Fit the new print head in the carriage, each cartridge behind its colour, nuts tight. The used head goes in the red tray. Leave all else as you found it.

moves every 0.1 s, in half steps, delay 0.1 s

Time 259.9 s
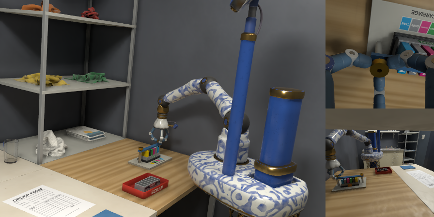C511 R516653753500600500438500422026t500478632i517510631m482510632e573557705

R500500500500380500500
R498498499500388500500i499499500
R501498503499428502500
R500500500
R500500500500496500500
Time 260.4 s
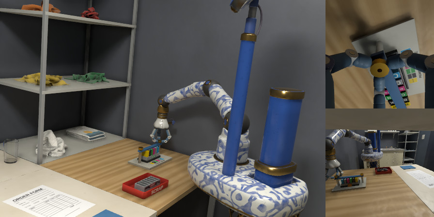C511 R516653753500600500517500402025t500478632i517509631m482510632e576560707

hold
Rt500502501i501501501m502500500
Rt500505501m504498500
R500500500500502500500
R500500500500506500500t500500499m501500500
R501500498500516500500t500502498i496498498m504498497
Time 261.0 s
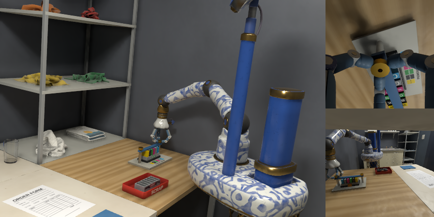C511 R516653753500600500519500402023t500481633i518510632m483509633e576560707

R501500498500554500500t500504496i493496496m507496495
R500500500500594500500t500506496i491495495m508495494
R500500500500614500500e487488494
R500498500501620498500i493497496
R500498500498620499500m507495496
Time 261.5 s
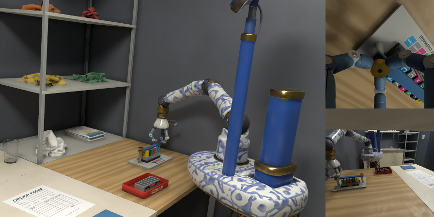C511 R516653753500600500462500408021t500481631i516508631m484510631e574558706

R500498500498620499500t500505498
R500498500500620500500
R500500500501622498500
R500500500498622499500
R500500500498620499500
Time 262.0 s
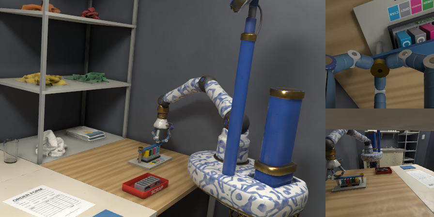C511 R516653753500600500400500502021t500481632i517508631m485510632e567553702

R500500500500620500500t500505497i492498496m506494495e483492489
R500500500500620500500
R500500500498620499500
R500500500498620499500
R500500500501620498500
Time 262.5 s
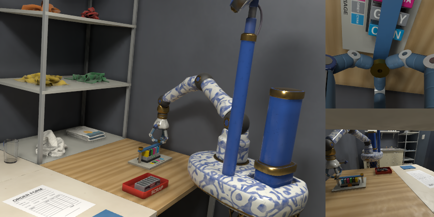C511 R516653753500600500455500589021t500481632i516508631m484509631e562551698

R502500501501620498500
R502500501500620500500
R502500501500620500500
R502500501498620499500
R500500500498620499500e480500487
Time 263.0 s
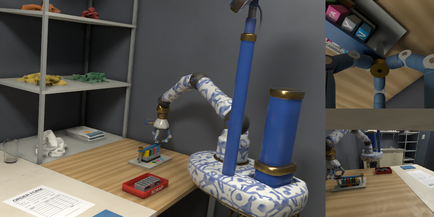C511 R516653753500600500558500582021t500481632i516508631m484509631e555550694

R500500500501620498500
R500500500501620498500
R500500500500620500500t500506497i493499497m506494496
R502500501500612500500
R502500501500572500500
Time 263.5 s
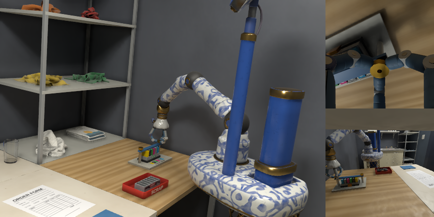C511 R516654753500600500600500498021t500481632i516509631m484509631e550551691

R500500500500528500500
Rt500504497i496498498m506495496
Rt500503498i497499499m505496497
Rt500503499i498499499m504497498
R500500500500498500500t500501500i499500500m501499500
R500500500500486500500t500499500i500500499m499500500
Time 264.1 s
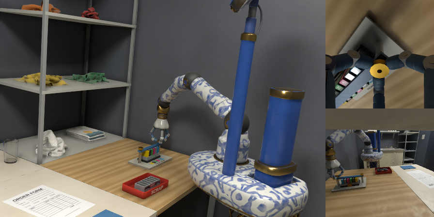C511 R516654753499600500594501466022t500481632i516509631m483508632e548551690

R500500500500446500500i501501500m499500500
R500500500500406500500t500498500i501501500m499501500
R500500500500384500500
R502498501500380500500t500499500i501500500e530498520
R500498500500380500500
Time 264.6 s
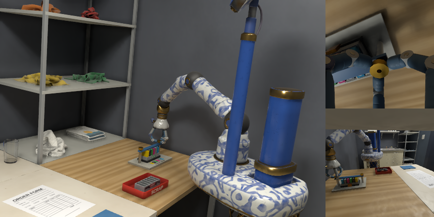C511 R516654753500600500597500523026t500479632i517511631m481509632e551551692

R500498500499380502500
R500500500499380502500
R500500500499380502500
R501500498502380501500
R501500498502380501500
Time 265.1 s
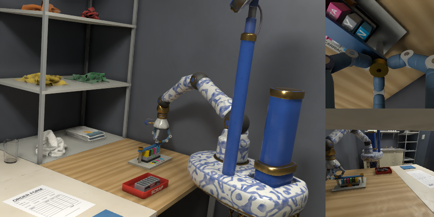C511 R516653753500600500525500597026t500478632i518511631m481509632e558551696

R500500500500380500500
R500500500499380502500
R500500500499380502500
R500500500500380500500i501500500m500501500e528512519
R500500500500380500500i501500501
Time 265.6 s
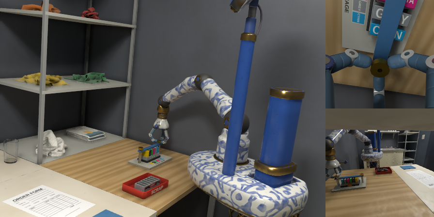C511 R516654753500600500426500567027t500478632i518511631m481509632e564552700

R500498500500380500500
R500500500500378500500t500499500
R500500500501378503500m499501500
R500500500501380503500
R501500498500380500500
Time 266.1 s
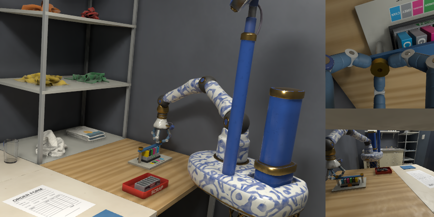C511 R516654753500600500406500465028t500478632i519511632m481510632e570555704

R500498500500380500500
R500498500500380500500t500500501
R501500498502380501500e523518513
R498500499501388503500
R500500500499428502500
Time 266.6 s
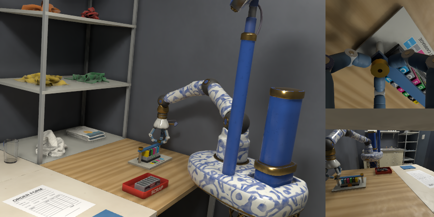C511 R516653753500600500487500401029t500477633i519511632m480511632e575559707

R500500500500472500500
R500500500
hold
Rt500503500i498499500m502499500
Rt500505500i496498500m504498500
